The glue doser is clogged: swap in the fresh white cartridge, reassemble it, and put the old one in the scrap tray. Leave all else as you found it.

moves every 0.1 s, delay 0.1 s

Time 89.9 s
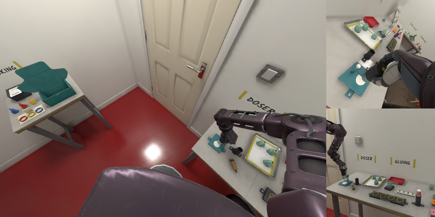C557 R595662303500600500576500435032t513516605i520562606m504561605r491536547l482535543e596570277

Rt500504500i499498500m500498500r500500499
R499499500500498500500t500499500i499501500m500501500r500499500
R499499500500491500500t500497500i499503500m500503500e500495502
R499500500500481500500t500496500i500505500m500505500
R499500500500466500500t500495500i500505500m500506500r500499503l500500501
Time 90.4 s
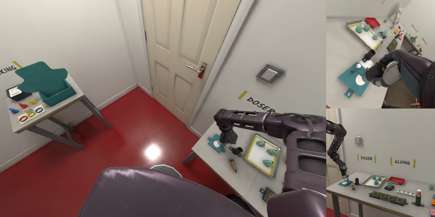C557 R595662303500600500580500440037t513514605i520564606m504563605r492535547l482535543e595569277

R499499499500453500500t500497500i500503500m501503500l500499504
R499499499500446500500t500499500r500499506e521499474
R498500499500445500500l500499502e527509459
R499500499501445500500r500500502l500500501e528510450
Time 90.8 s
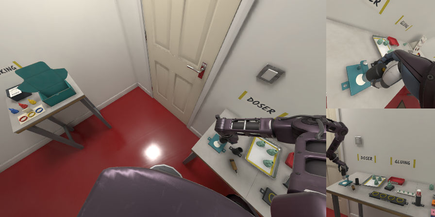C557 R595662303500600499600500499045t513510605i520568606m505568605r492534551l482534546e601567272

R499499499501444501500i500499500r500500502l500500501e526508445
R499499500501445500500e522504446
R500499500501445500500r500500502l500500501e516500453
R500499500501445500500l501500501
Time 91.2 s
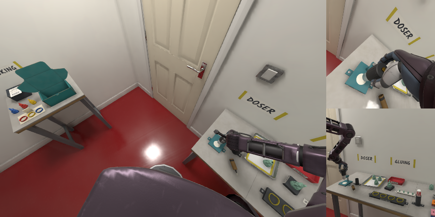C557 R594662303500600499569501573045t513510605i520568606m505568605r492534554l481533548e611570251

R500499500501444500500l501499502
R500500500500444500500l500500501
R501499501500445500500l500500501
R501499501500446501500
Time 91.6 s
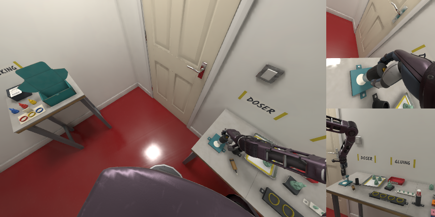C557 R594662303501600500492500600045t513510605i520567606m505568605r492534555l482533549e614566242

R500499500500445501500e495503518
R500499500499445500500
R499500500499445500500e488516524
R498499500499446500500
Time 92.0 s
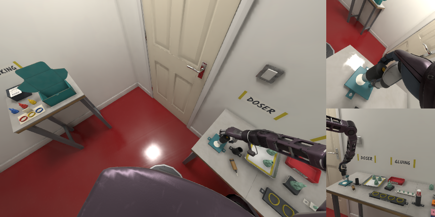C557 R595662303501600500421500562045t513510605i520567606m505568605r492534555l482533550e612566250

R499500499499445500500
R498499500499445500500
R497499500499445500500
R498499500500445500500
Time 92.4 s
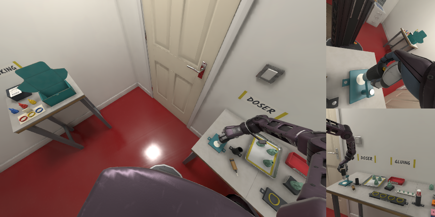C557 R595662303501600500401501485045t513510605i520567606m505568605r492534555l482533550e604572264

R498499500500445500500
R498499500499444500500e475498529
R498499500499449500500
R498499500500468500500
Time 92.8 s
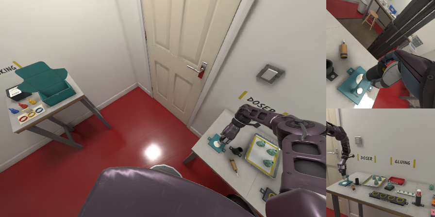C557 R595662303500600500444500417045t513510605i520567606m505568605r492534555l482533550e594574277

R498499499500488500500
hold
hold
R498500500500501499500t500505500i500495500m500495500
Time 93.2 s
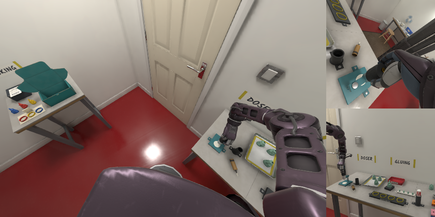C557 R595661303500600500471500404045t513510605i520567606m505568605r492534555l482533550e592572280

R498500500500502499500
R498499500500503500500t500505500i500495500m500495500
R499499499500504500500t500505500i500494500m500495500
R499499499500511500500t500501500i500498500m500499500
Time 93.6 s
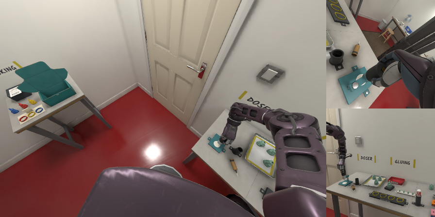C557 R595662303500600499468500405037t513514605i520563606m505564605r492534555l482533550e591572280

R498499500501521500500t501509499i500495499m500496499r500500499
R499500500501536500500t502517496i499492498m499492497r500500497l500500498
R499500499500548500500t502522494i499489497m499490496l501500498
R499500499500554500500t502520495
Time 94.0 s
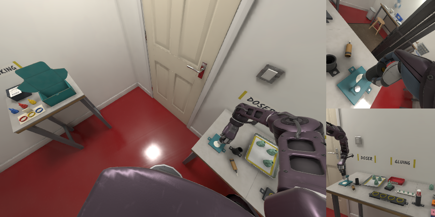C557 R595662303500600500440500420033t513516605i520562606m505562605r492534554l482533549e594574276

R499500499500555500500t502522494i498488497m500488496r500500498l501500498
R499499500500554500500m500488497r500500498
R499499500500555500500r500500498l500500498e525488463
R499499500501555500500
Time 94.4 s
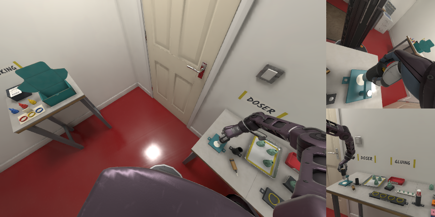C557 R595662303500600499401500488032t513517604i520561605m505562605r492534551l483533547e604573263

R499499500501554500500r500500498l500500498
R499499500501554500500
R499499500500554500500
R499499500500554500500r500501498l500501499
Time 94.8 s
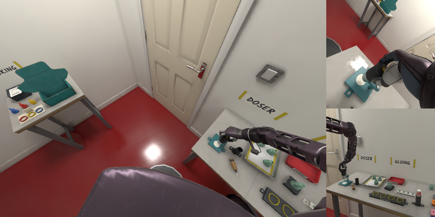C557 R594662303500600500424500565032t513517604i520561605m505562605r492534549l482533545e612567248

R499499501501555499500
R499499501501555499500e501505490
R499499500500555499500
R500500499499555499500
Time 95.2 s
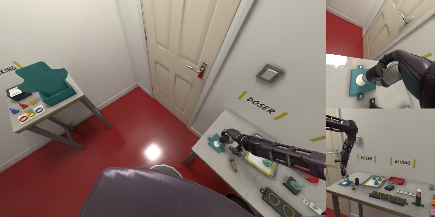C557 R594662303500600500495500600032t512516604i520560605m505561605r492535548l482534544e614565243

R500500500500555499500t503522494r499501499l500501499
R500500500500554499500
R500500499500554499500e487516526
R499500499500555499500e484512533
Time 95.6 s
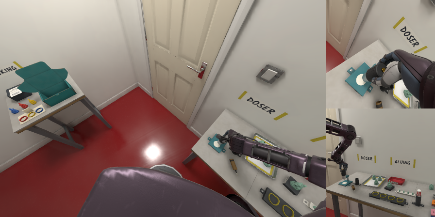C557 R595662303500600500569500572032t513516604i520561605m505561605r491535547l482535543e611574246

R498500500500554500500e481499545
R498500499499555500500e477485555
R499499499499555499500e475483551
R499499500499555499500e476489539
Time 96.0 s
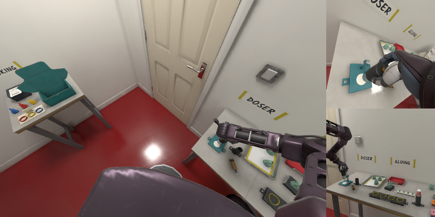C557 R594662303499600500600501499032t514517604i520561605m505562605r491535547l482535543e603573265

R499499500500552499500e480493527
R499499499500533500500
R499499499500512500500
hold
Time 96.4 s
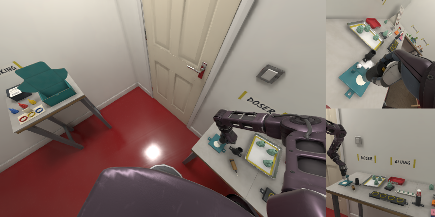C557 R595662303500600500577500436032t514516604i520561605m505561605r491535547l482535543e595571276

Rt500522494r500501500
Rt500517496i499491498m500492497
R499499499500499500500t500506499i500497499m500497499r500501500
R499499499500497500500t500499500i500501500m500501500r500499500
R499499500500491500500t500497500i500503500m500503500r500499500e501495501
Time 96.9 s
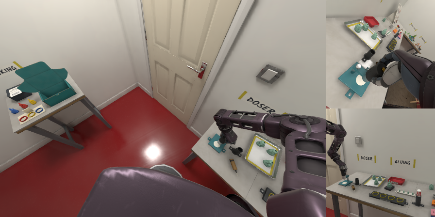C557 R595662303500600500576500435033t513516604i520561605m505562605r491536547l482535543e595571276

R499499500500482500500t500496500i500505500m500505500
R499499500500466500500t499495500i500506500m500506500r500500503l500499503
R499499499500452500500t499497500i500503500m500503500r500499503
R498500498500446500500t499499500r500499506l501498505e520499475
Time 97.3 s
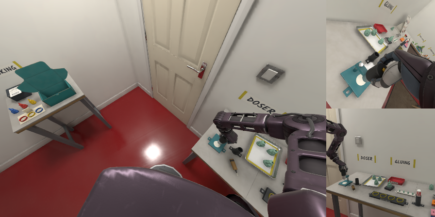C557 R595662303500600499592500460043t514511604i520566605m505567605r491535547l482535543e597568276

R498500499500444501500t499501500r500500504l500500503e526508460
R499500499501444501500r500500502l500500502e527511451
R499499499501445500500r500500502l500500501e525508447
R499499500501445500500l500500501e521504447
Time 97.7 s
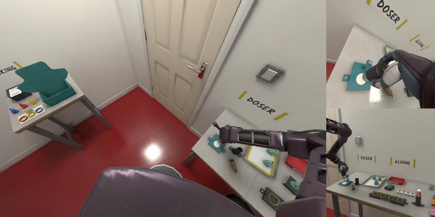C557 R594663303499600499592501540044t513511604i520567605m505568605r492534553l482534548e606569262

R500499500501445500500r500500502e516498454
R501499500501445500500l500500501
R501499500501444500500
R500499501500444501500
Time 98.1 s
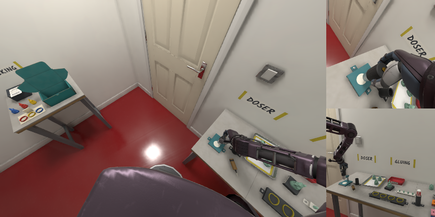C557 R594662303500600499533501594044t512511604i520567605m505568605r492534555l481534549e613569244

R500499501500444501500
R500499501500444500500
R500500500500445500500e495505516
R500500500500445500500
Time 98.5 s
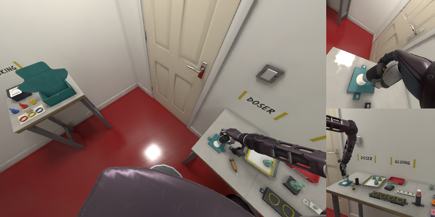C557 R594662303501600500451500587044t512511604i520567605m505568605r492534555l481534549e614565246

R500500499499446500500
R499498500499445501500
R498499500499445500500
R497499500499444500500
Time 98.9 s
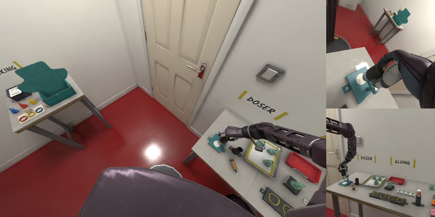C557 R595662303500600500403500524044t512511604i520567605m505568605r492534555l481534549e608569257

R497499500499444500500
R498499500499445500500
R498499500500448500500
R498499500500467500500
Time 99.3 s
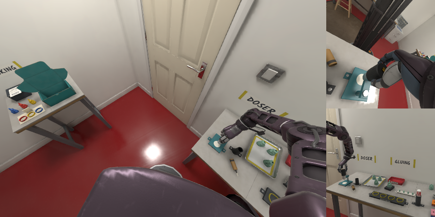C557 R595662302500600500417500444044t512511604i520567605m505568605r492534555l481534549e598574272

hold
hold
hold
hold
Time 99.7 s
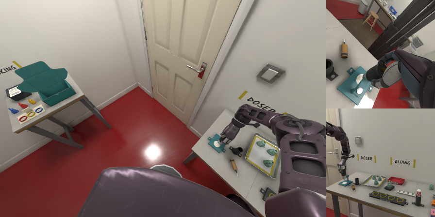C557 R595662303500600500437500423044t512511604i520567605m505568605r492534555l481534549e594574276

hold
R497500500
hold
hold
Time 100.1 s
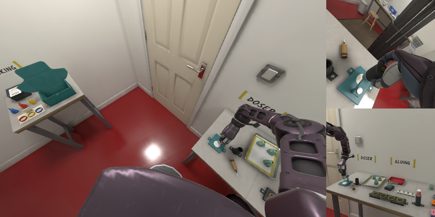C557 R595662303500600500436500423044t512511604i520567605m505568605r492534555l481534549e594574276

hold
Rt500505500i500495500m500495500l501499501
R498499499500501500500
R498499499500502500500t500505500i500495500m500495500
R499499500500504500500t500499500i500495500m500495500
